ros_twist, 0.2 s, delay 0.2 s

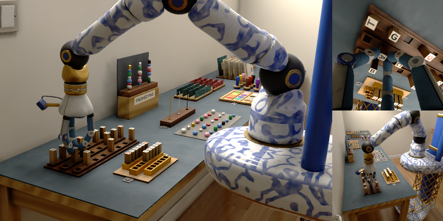R 548 215 55, 0 1 -100, 0 -100 -1, 10, tips 0 -24 147, 7 4 146, -7 4 146. Base. Camera -155 1070 482, 43 -86 -28, -89 -46 4

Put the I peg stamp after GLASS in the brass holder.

twist: {linear: {x: -0.030, y: -0.009, z: 0.152}, angular: {x: 0.00, y: -0.01, z: 0.71}}
gripper: {position: 0.000}
thumb: {thumb_x: 0.000, thumb_y: 0.000, thumb_z: 0.000}
index: {index_x: 0.000, index_y: 0.000, index_z: 0.000}
middle: {middle_x: 0.000, middle_y: 0.000, middle_z: 0.000}
cmd_vel: {linear: {x: 0.000, y: 0.000}, angular: {z: 0.00}}
